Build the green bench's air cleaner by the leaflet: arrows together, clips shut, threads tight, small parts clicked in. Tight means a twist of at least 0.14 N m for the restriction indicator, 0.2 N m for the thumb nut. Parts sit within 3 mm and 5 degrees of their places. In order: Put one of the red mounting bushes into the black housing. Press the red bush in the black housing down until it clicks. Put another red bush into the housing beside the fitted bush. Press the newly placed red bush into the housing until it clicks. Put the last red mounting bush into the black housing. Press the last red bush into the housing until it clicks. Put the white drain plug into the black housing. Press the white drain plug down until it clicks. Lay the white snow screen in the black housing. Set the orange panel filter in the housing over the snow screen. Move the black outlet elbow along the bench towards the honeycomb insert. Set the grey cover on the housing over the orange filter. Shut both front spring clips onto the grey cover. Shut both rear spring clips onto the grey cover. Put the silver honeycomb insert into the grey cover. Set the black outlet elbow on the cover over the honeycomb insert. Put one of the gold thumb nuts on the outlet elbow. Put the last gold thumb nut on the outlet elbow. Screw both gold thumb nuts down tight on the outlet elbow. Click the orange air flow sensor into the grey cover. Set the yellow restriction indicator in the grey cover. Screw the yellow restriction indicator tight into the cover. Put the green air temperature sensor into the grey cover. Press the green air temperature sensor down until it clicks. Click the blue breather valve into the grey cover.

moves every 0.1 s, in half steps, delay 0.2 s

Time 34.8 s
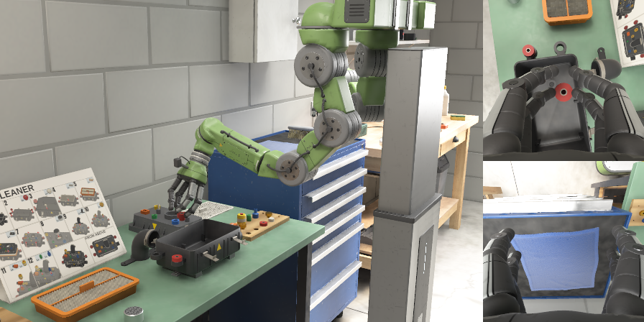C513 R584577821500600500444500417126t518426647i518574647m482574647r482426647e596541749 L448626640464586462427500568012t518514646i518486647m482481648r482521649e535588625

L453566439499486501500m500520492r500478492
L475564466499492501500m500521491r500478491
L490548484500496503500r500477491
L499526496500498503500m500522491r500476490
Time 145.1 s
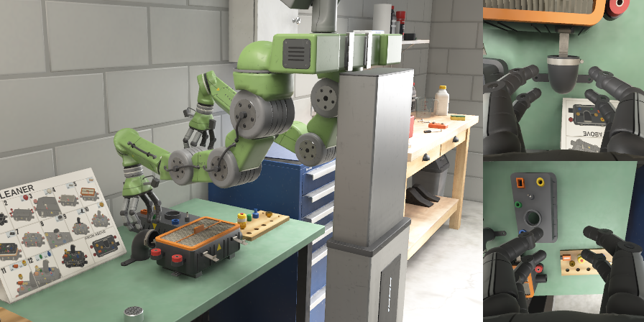C513 R457601733483598512557500582053t518466646i518535647m482534646r482466646e523567678 L421642656518598489446500416066t518541647i518459647m482459646r482541647e464584607

L508532491
L506518494
hold
hold
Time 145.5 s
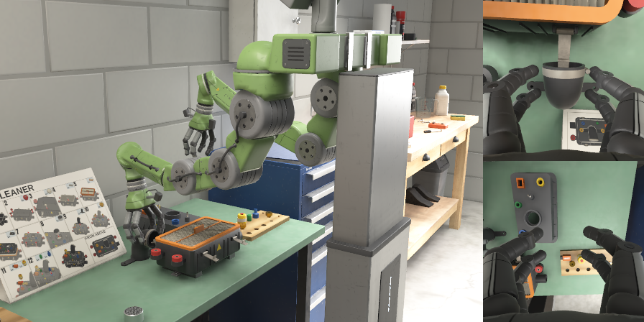C513 R457601733483598512557500582053t518466646i518535647m482534646r482466646e523567678 L423652655517598489445500416066t518541647i518459647m482459646r482541647e466590605

hold
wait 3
L503496497
hold
hold
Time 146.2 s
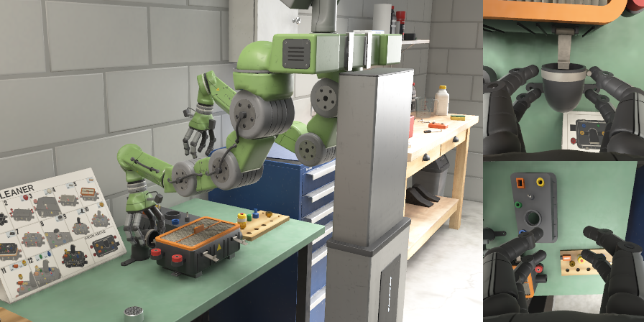C513 R457601733483598512557500582053t518466646i518535647m482534646r482466646e523567678 L423653655517598489445500416066t518541647i518459647m482459646r482541647e466591605

hold
L501500496t500494500i500506500m500506500r500494500
L501502496t500489500i500511500m500511500r500489500
Lt500488500i500512500m500512500r500488500
Lt500495499i500507499m500507499r500493499
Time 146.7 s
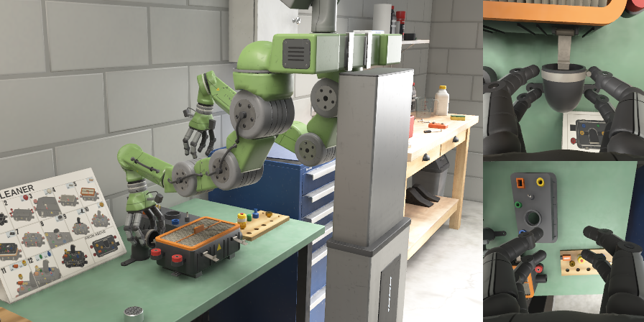C513 R457601733483598512557500582053t518466646i518535647m482534646r482466646e523567678 L423653655517598489445500416060t518538647i518461647m482462646r482538647e466591605

Lt500483495i500526492m500526492r500475492
Lt500467487i500546479m500546479r500455479
Lt500459480i500556468m500555468r500445468
Li500555468
hold
L501496499
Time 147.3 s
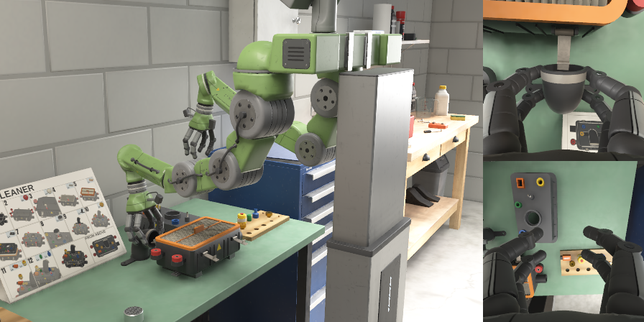C513 R457601733483598512557500582053t518466646i518535647m482534646r482466646e523567678 L423653654517598489445500416046t518531646i518469646m482469646r482531646e466591605

L499494501
L496492501
L493490504
L490486504
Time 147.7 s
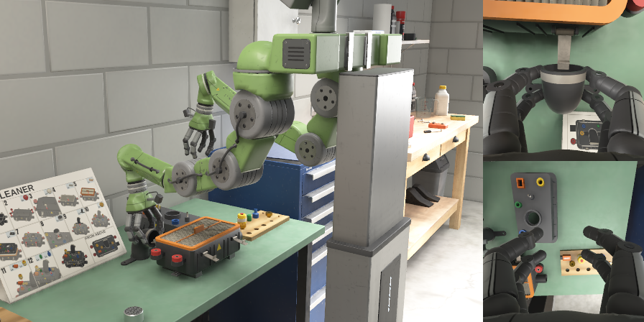C513 R457601733483598512557500582053t518466646i518535647m482534646r482466646e523567678 L423653655517598489445500416046t518530645i518468646m482469646r482531646e466591605

L493476504
L496466501
L492458500500502500500
L483454494500506500500
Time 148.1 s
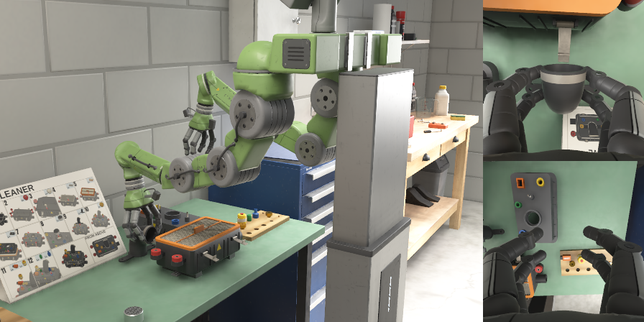C513 R457601733483598512557500582053t518466646i518535647m482534646r482466646e523567678 L421650656517598489445500416046t518530645i518468646m482469646r482531646e464588607

L464456465500518500500
L454468430500532500500
L457484398500546500500
L471498379500556500500
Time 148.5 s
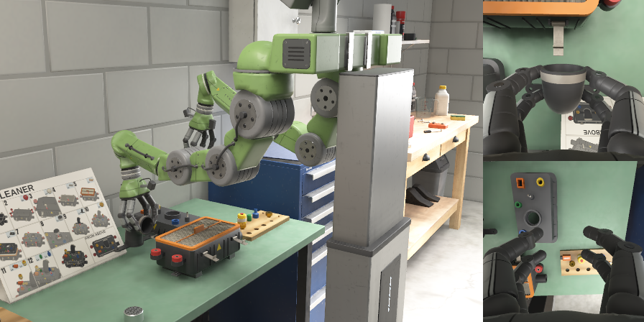C513 R457601733483598512557500582053t518466646i518535647m482534646r482466646e523567678 L417642654516598488440500420046t518530645i518468646m482469646r482531646e462583607

L485510370500562500500
L495516369499564501500
L504520368499564501500
L511522373499560501500
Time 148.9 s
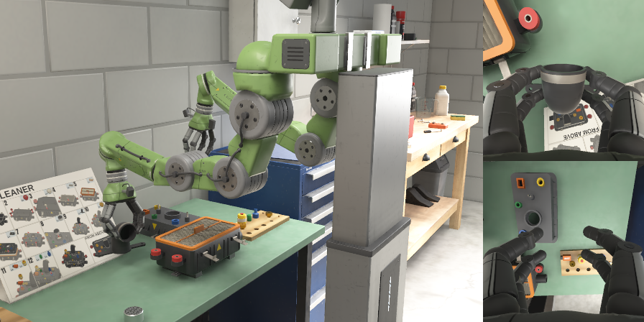C513 R457601733483598512557500582053t518466646i518535647m482534646r482466646e523567678 L410641631511598484415501447046t518530645i518468646m482469646r482531646e465585594

Re497502503 L515522383497550500500e555516436
L518520399497538500500
L518514425497526500500
L517512452497516500500
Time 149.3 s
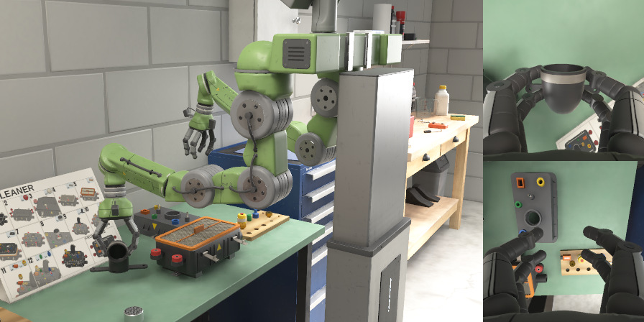C513 R457601733483598512557500582053t518466646i518535647m482534646r482466646e523567678 L411645605502598480401500486046t518530645i518468646m482469646r482531646e476590579

L508504477
L506502491
hold
hold
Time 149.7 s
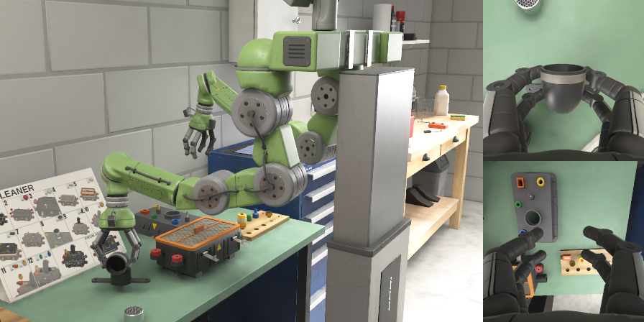C513 R457601733483598512557500582053t518466646i518535647m482534646r482466646e523567678 L414648594500598479400500499045t518530645i518468646m482469646r482531646e483592573

hold
hold
hold
L501498501
hold
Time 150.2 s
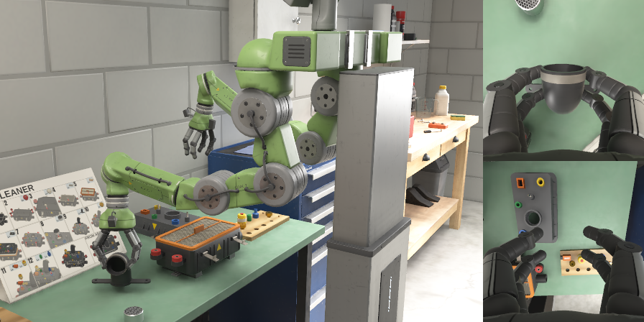C513 R457601733483598512557500582053t518466646i518535647m482534646r482466646e523567678 L414648594500598479400500499045t518530645i518468646m482469646r482531646e483592573

hold
hold
L501512496504500499500
L501524496506500500500
L501526496
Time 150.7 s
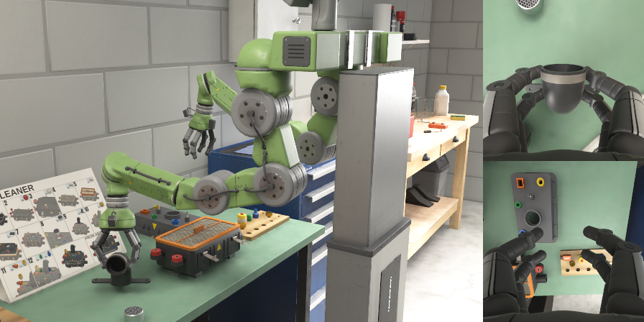C513 R457601733483598512557500582053t518466646i518535647m482534646r482466646e523567678 L414648594500598479400500499045t518530645i518468646m482469646r482531646e483592573

L501520499503500500500
L501514499
L501508499
hold
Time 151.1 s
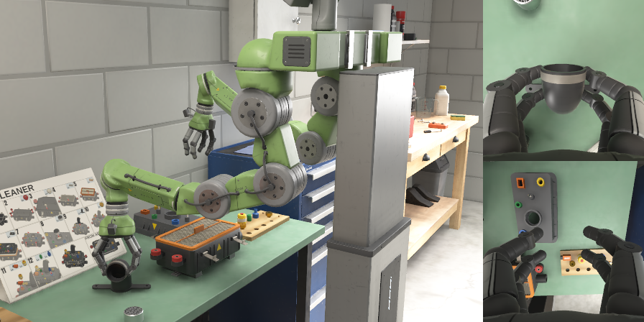C513 R457601733483598512557500582053t518466646i518535647m482534646r482466646e523567678 L414653594500598481400500499045t518530645i518468646m482469646r482531646e483595572

hold
Lt500479493i500532489m500532489r500469489
Lt500499500i500501500m500501500r500499500
Lt500501500i500499500m500499500r500501500
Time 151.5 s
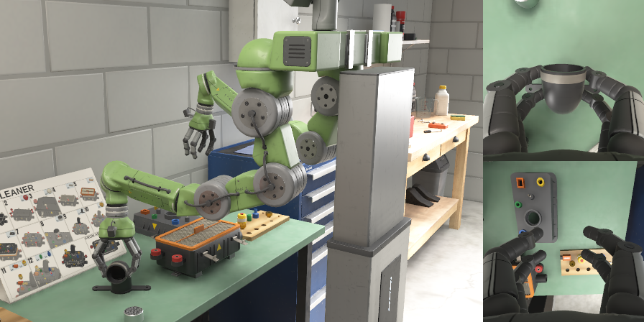C513 R457601733483598512557500582053t518466646i518535647m482534646r482466646e523567678 L413654594500598482400500499046t518531645i518468646m482468646r482531646e483595572

Lt500501500i500499500m500499500r500501500
Lt500501500i500499500m500499500r500501500
Lt500502500i500499500m500499500r500502500
Lt500507500i500494500m500494500r500508500
Lt500508500i500494500m500493500
Lt500505501m500495501
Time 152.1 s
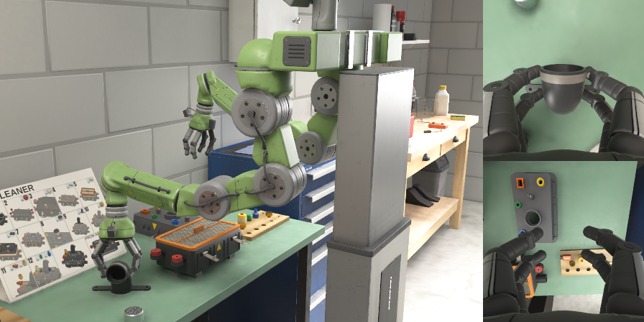C513 R457601733483598512557500582053t518466646i518535647m482534646r482466646e523567678 L413654594500598482400500499053t518534646i518465646m482465646r482534646e483595572

Lr500502501
hold
hold
Li500500501r500499500
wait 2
R491516489499510499500t500495500i500505500m500506500r500495500e493500496 L503480500e499502501
R480536480497522497500 L503460500
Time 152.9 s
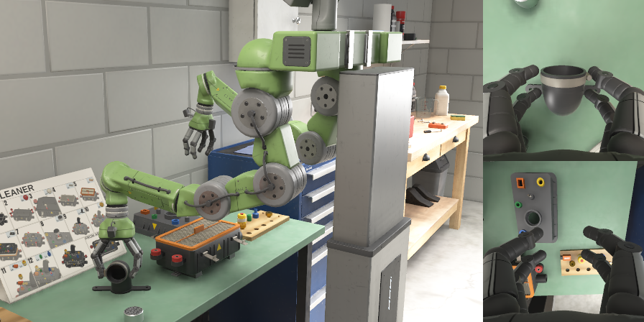C513 R457601733483598512557500582053t518466646i518535647m482534646r482466646e523567678 L413654594500598482400500499065t518540647i518459647m482459647r482541647e483595572

R467558470494538494500 L500446503503500500500
R459568465493554493500m500502500 L497442506506500500500
R457574461491564492500 L490440521517500500500
R457570463490568493500 L486444537525500500500
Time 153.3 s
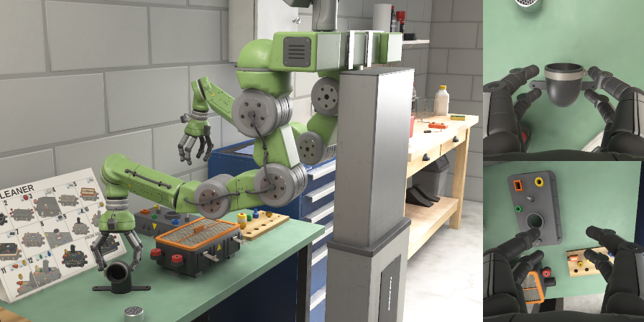C513 R453608730487598512569501572061t518461646i518539647m482539646r482461646e520569677 L414647594500598483400500499065t518540647i518459647m482459647r482540647e483594572

R459570465490570496500 L486454537525500500500e483474503
R462572465489570497500 L492468528517500500500
R463572463489566500500 L496484516
R464568468490556501500
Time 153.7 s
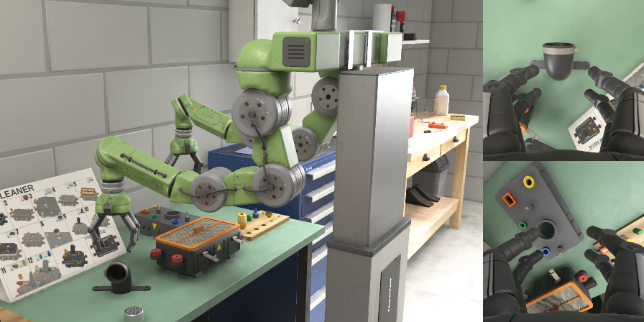C513 R444624722498600508595500532062t518461646i518539647m482539646r482461646e510573676 L411636600500600497400500499065t518540647i518459647m482459647r482540647e481589572

R470552473493540501500 L503500500
R480536480496524501500
R491518489
hold
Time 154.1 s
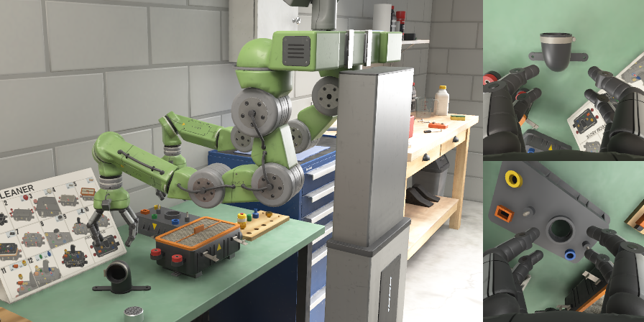C513 R437638716501600501600499493062t518461646i518539647m482539646r482461646e503576676 L410635603500600500400500499065t518540647i518459647m482459647r482540647e480587572

R503498500500500503500
hold
hold
R504508501
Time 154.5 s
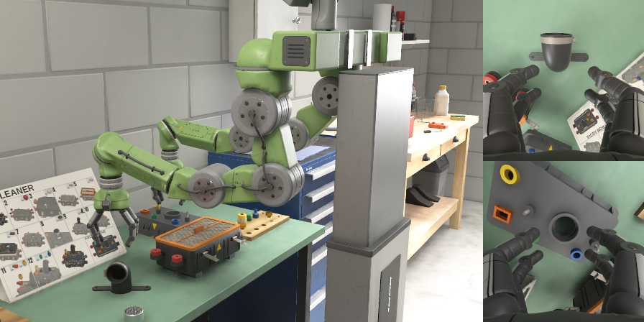C513 R435640714500600501599500488062t518461646i518539647m482539646r482461646e503576676 L410635602500600500400500499065t518540647i518459647m482459647r482540647e480588572

R506520503
R507526504
R507526504
R504534501
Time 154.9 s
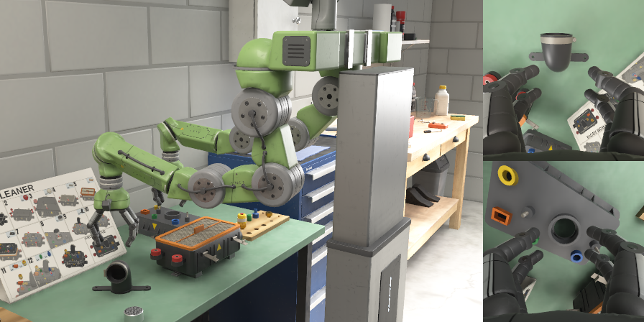C513 R435643715500600500599500488062t518461646i518539647m482539646r482461646e503577676 L410635603500600500400500499065t518540647i518459647m482459647r482540647e480588572

R504540499
R504532499
R503520500
hold
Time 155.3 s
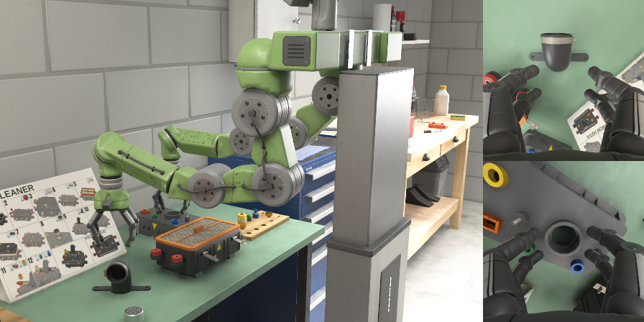C513 R436650715500600500599500488062t518461646i518539647m482539646r482461646e503579677 L410635603500600500400500499065t518540647i518459647m482459647r482540647e480588572

hold
hold
hold
hold
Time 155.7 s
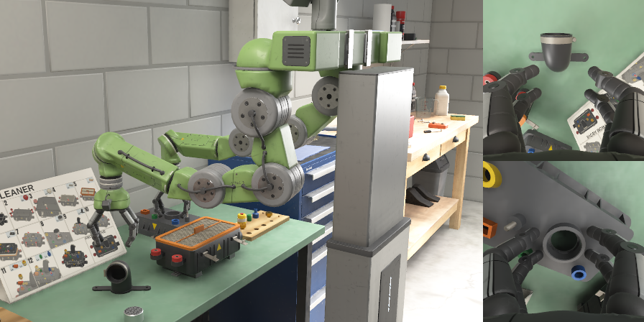C513 R436653716500600500599500488062t518461646i518539647m482539646r482461646e503579677 L410635603500600500400500499065t518540647i518459647m482459647r482540647e480588572

R504496499
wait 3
R504500499t500506500i500494500m500494500r500506500
R504502499t500511500i500489500m500489500r500511500
Rt500512500i500488500m500488500r500512500
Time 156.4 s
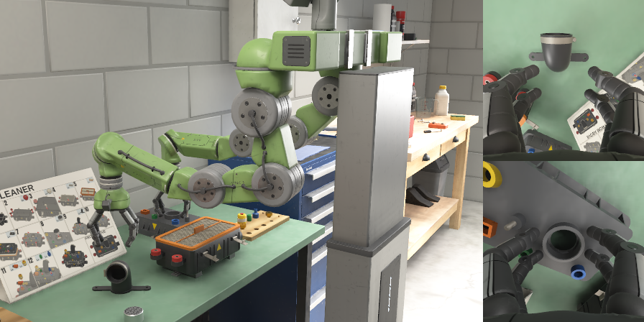C513 R436652716500600500599500488062t518461646i518539647m482539646r482461646e503580677 L410635603500600500400500499065t518540647i518459647m482459647r482540647e480588572

Rt500504499i500493499m500493499r500507499
Rt500518494i500473491m500472491r500528491
Rt500533485i500454476m500452476r500547476
Rt500540480i500447467m500445467r500555467
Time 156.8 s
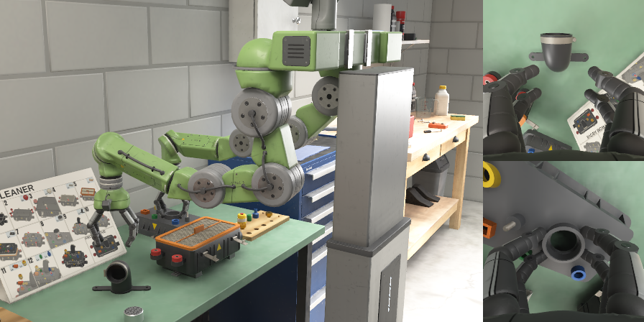C513 R436653716500600500599500488045t518470647i518531647m482532647r482469647e503580677 L410635603500600500400500499065t518540647i518459647m482459647r482540647e480588572

Rt499538481i500448468
Ri500449469
R501492499
R497478500500498500500
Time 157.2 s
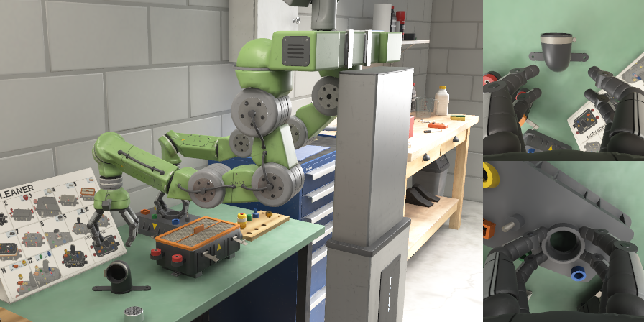C513 R436653715500600500599500488039t520473645i518528646m482529646r482471646e503580677 L410635603500600500400500499065t518540647i518459647m482459647r482540647e480588572

R490460504500494500500
R473438504501484501500
R462420496501470501500
R476404465500454500500
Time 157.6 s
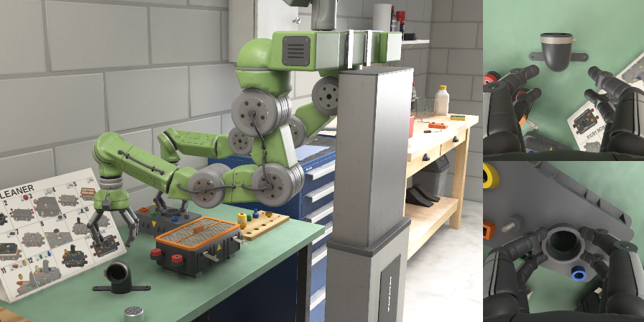C513 R435650716500600500599500490039t519473645i518528646m482530646r482471646e502577678 L410635603500600500400500499065t518540647i518459647m482459647r482540647e480588572

R504402431500442500500
R533416409500432500500
R549426402500428500500
R557444399500426500500
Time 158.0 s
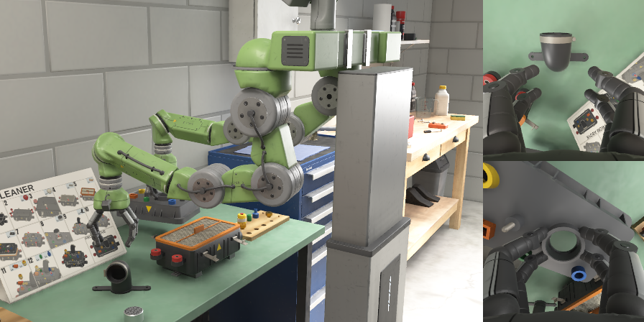C513 R430633710500600500598500520039t519473645i518528646m482530646r482471646e500570674 L410635603500600500400500499065t518540647i518459647m482459647r482540647e480588572

R562456401499426499500
R567470401499426499500
R572480399499426499500
R580494396500428497500e576522446
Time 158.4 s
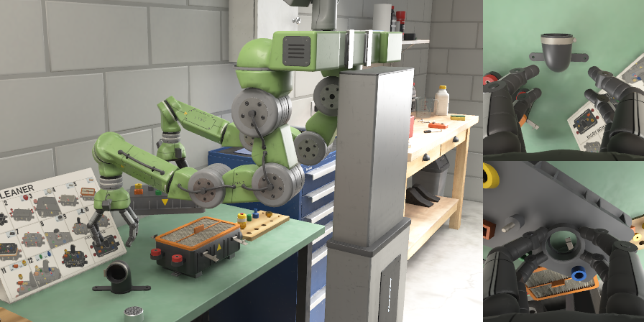C513 R440620690499600501575500566039t519473645i518528646m482530646r482471646e512572662 L410635602500600500400500499065t518540647i518459647m482459647r482540647e480587572

R584504395499432496500e577534450
R580516405497442497500
R570520420497456497500
R555522445499470499500
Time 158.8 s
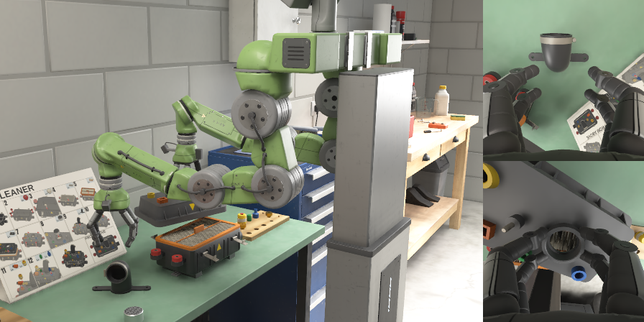C513 R456619669499600501532499595039t519473645i518528646m482530646r482471646e529577650 L410635602500600500400500499065t518540647i518459647m482459647r482540647e480588572

R538518464499482499500
R521510481
hold
hold
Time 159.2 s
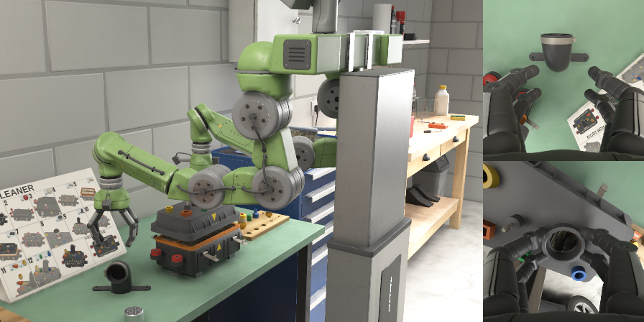C513 R467623656499600501509499600039t519473645i518528646m482530646r482471646e540584645 L410635602500600500400500499065t518540647i518459647m482459647r482540647e480588573

hold
hold
hold
R503498500
R503500500
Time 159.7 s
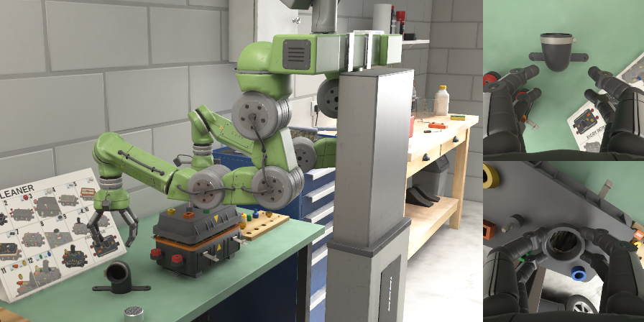C513 R467623655500600501508500600039t519473645i518528646m482530646r482471646e541584645 L410635602500600500400500499065t518540647i518459647m482459647r482540647e480588573

hold
hold
hold
R503504497497500500500
R504512496
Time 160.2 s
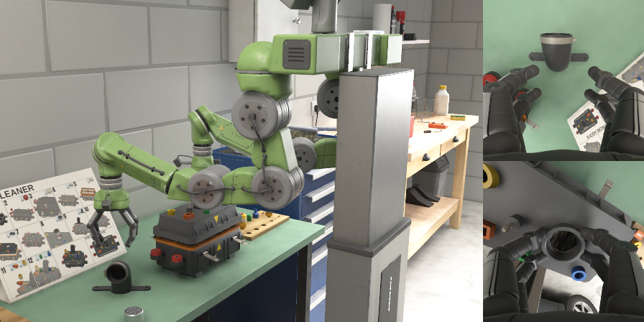C513 R468624655500600500508500600039t519473645i518528646m482530646r482471646e541585645 L410635603500600500400500499065t518540647i518459647m482459647r482540647e480588573

R504514496499502501500
R504512499t499536482i501449469m501446467r501553467
R503508500i501449469m501446467r501553467
R503510500i501449469m501447467r501553467
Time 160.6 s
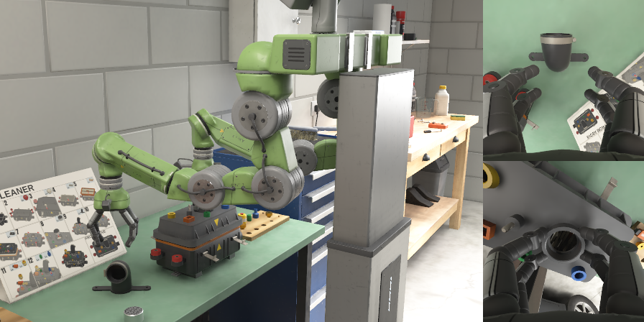C513 R468627655500600499509501600039t519473645i518528646m482530646r482471646e541586645 L410635602500600500400500499065t518540647i518459647m482459647r482540647e480588573

R501508499i501449469m501447467r501553467
R501510499i501449470m501447468r501553467
R503510500i501449469m501447467r501553467
R503506500i501449469m501447467r501553467
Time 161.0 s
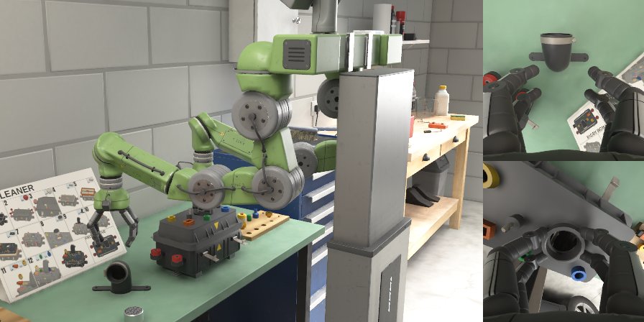C513 R468629655500600500509500600039t520473645i518528645m482529646r482471646e541588645 L410635602500600500400500499065t518540647i518459647m482459647r482540647e480588573

R503502500t498536483i502449470m501447468r501553467
Ri502449470m502447468r502553467
Ri502449469m502447467r502553467
Ri502449469m502447467r502553467
R503500500t499528489i501459480m501456479r501544479
R503498500t500510497i501484496m501483496r501517496
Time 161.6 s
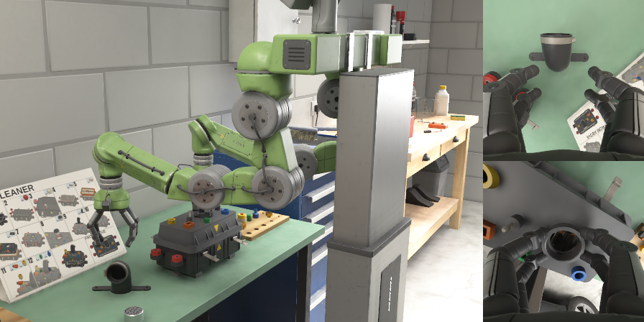C513 R468631655500600499509501600039t519473645i518528646m482530646r482470646e542589645 L410635602500600500400500499065t518540647i518459647m482459647r482540647e480588573

Rt500499500i500500501m500500501r500500501
R503498500t500499500i500501500m500501500r500499500
Rt500499500i500501500m500501500r500499500
Rt500499499i500501499m500501499r500499499
Rt499495500i500506500m500505500r500496500
Rt499493501i500508500m500506500r500495500
Rt499494501r500495500
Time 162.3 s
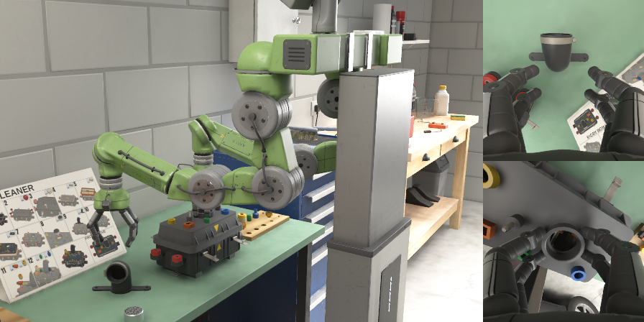C513 R468631655500600499509501600046t520469645i518531646m482533646r482467646e542589645 L410635602500600500400500499065t518540647i518459647m482459647r482540647e480588573

Ri500503500m500502500r500498500
hold
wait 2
R503486500
R503474500
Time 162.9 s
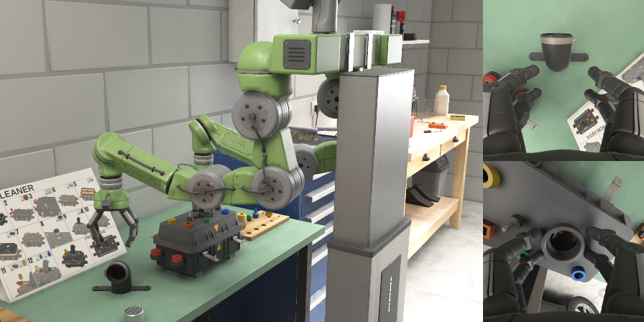C513 R468631655500600499509501600059t519463646i518537646m482538646r482462646e542589645 L410635602500600500400500499065t518540647i518459647m482459647r482540647e480588573

R501470499
R501476499
hold
R503494500
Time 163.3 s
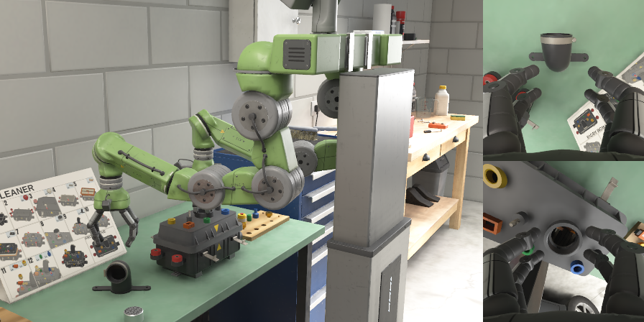C513 R468626655499600499509501600059t519463646i518537646m482538646r482462646e541587645 L410635602500600500400500499065t518540647i518459647m482459647r482540647e480588573

R503498500
hold
R503500500500502500500t500502500i500498500m500498500r500503500 L504496501t500497500i500503500m500503500r500497500
R507498499500512500500t500504500i500495500m500495500r500505500 L507490510501496501500t500495500i500505500m500505500r500495500
R516496496500526503500t500504500 L510482518501492501500t500495500r500495500
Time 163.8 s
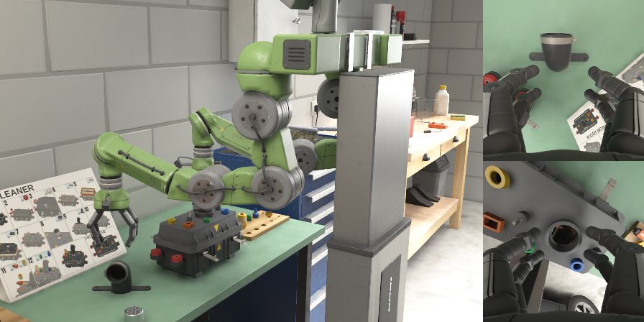C513 R468625655500600499509501600059t519463646i518537646m482538646r482462646e541586645 L410635602500600500400500499065t518540647i518459647m482459647r482540647e480588573

R524494493499544507500t500504500i500495500m500495500r500505500 L513478524500490500500t500495500i500505500m500505500r500495500
R530494490497558511500t500504500i500495500m500495500r500505500 L517476528500488500500t500495500i500505500m500505500r500495500
R534496488496566516500t500504500r500505500 L528476534503486500500t500495500i500505500m500505500r500495500
R535498487494568517500t500504500i500496500m500496500r500505500 L538474538503482500500t500495500i500506500m500505500r500495500
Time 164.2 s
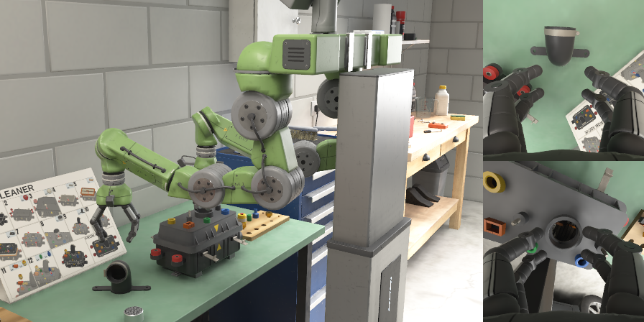C513 R470625654497600499527502596050t519467646i518533646m482533646r482467646e544588644 L411632606500600501400500495055t518535647i518464647m482464647r482535647e480587573

R537498488492570520500t500504500i500496500m500496500r500505500 L547472541503482500500t500495500i500506500m500506500r500495500
R537498488489570520500t500504500i500496500m500496500r500505500 L550474541504480501500t500495500i500506500m500506500r500494500
R535498487487570516500t500504500i500496500m500496500r500504500e558520493 L557480536507480501500t500495500i500506500m500506500r500494500
R532498487485570510500t500504500i500496500m500496500r500504500e552508493 L562484531507480501500t500495500i500506500m500506500r500494500e520502497
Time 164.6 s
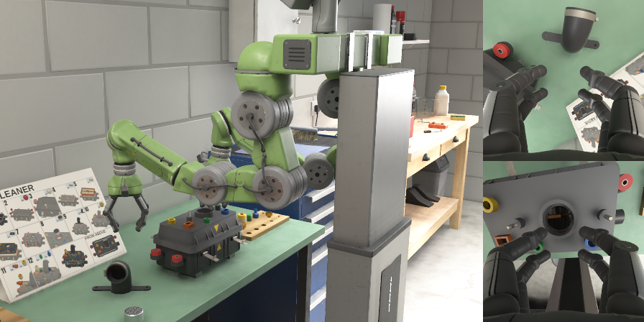C513 R476624652484599500568511572041t519472646i518528646m482528646r482473646e555597643 L418627614499600502401499483042t518529647i518470647m482470647r482530647e483586575

R532498487483572506500t500504500i500496500m500496500r500504500 L567486526508478500500t500495500i500506500m500506500r500494500
R535502487482572502500t500504500i500496500m500496500r500504500 L569490524508478500500t500495500i500506500m500506500r500494500
R535502487482572502500t500504500i500496500m500496500r500504500e531506497 L571490519508480500500t500495500i500506500m500506500r500494500e523508491
R534504488482572499500t500504500i500496500m500496500r500504500 L574496514507480499500t500495500i500506500m500506500r500494500
